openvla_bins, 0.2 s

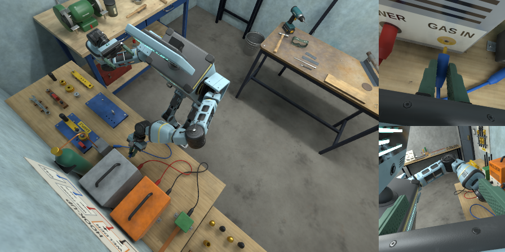R -344 -343 961, 75 64 -17, -65 68 -33, 110. L -349 168 1128, -44 77 46, -78 -58 23, 16. Base. Camera 1174, 9 -45 -89

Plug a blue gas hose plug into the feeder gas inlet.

128 128 128 128 128 128 255 125 132 127 128 128 128 1 128 128 128
